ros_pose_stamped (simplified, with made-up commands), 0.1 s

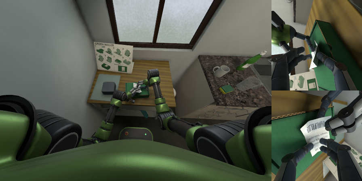R 546 -13 97, 7 67 -74, 7 74 67, 16, tips 0 -17 146, 12 16 146, -12 16 146. L 480 18 103, 63 -62 -47, -34 33 -88, 32, tips 0 8 146, 12 -41 147, -12 -40 147. Base. Camera 94 3 864, 47 2 -88, 4 -100 0
right_pose: {position: {x: 0.5465, y: -0.0134, z: 0.0974}, orientation: {x: 0.044, y: 0.933, z: 0.358, w: 0.022}}
right_gripper: {position: 0.0161}
right_thumb: {thumb_x: 0.0000, thumb_y: -0.0173, thumb_z: 0.1457}
right_index: {index_x: 0.0115, index_y: 0.0160, index_z: 0.1463}
right_middle: {middle_x: -0.0115, middle_y: 0.0158, middle_z: 0.1464}
left_pose: {position: {x: 0.4802, y: 0.0176, z: 0.1034}, orientation: {x: -0.333, y: 0.789, z: -0.475, w: 0.201}}
left_gripper: {position: 0.0317}
left_thumb: {thumb_x: 0.0000, thumb_y: 0.0083, thumb_z: 0.1459}
left_index: {index_x: 0.0115, index_y: -0.0406, index_z: 0.1472}
left_middle: {middle_x: -0.0115, middle_y: -0.0404, middle_z: 0.1467}
base: {forward: 0.0000, left: 0.0000, turn_left: 0.000}

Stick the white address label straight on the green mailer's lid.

right_pose: {position: {x: 0.5453, y: -0.0127, z: 0.0889}, orientation: {x: 0.046, y: 0.933, z: 0.358, w: 0.018}}
right_gripper: {position: 0.0362}
right_thumb: {thumb_x: 0.0000, thumb_y: -0.0374, thumb_z: 0.1495}
right_index: {index_x: 0.0115, index_y: 0.0159, index_z: 0.1460}
right_middle: {middle_x: -0.0115, middle_y: 0.0162, middle_z: 0.1464}
left_pose: {position: {x: 0.4810, y: 0.0176, z: 0.1029}, orientation: {x: -0.334, y: 0.789, z: -0.475, w: 0.201}}
left_gripper: {position: 0.0314}
left_thumb: {thumb_x: 0.0000, thumb_y: 0.0076, thumb_z: 0.1452}
left_index: {index_x: 0.0115, index_y: -0.0410, index_z: 0.1472}
left_middle: {middle_x: -0.0115, middle_y: -0.0408, middle_z: 0.1468}
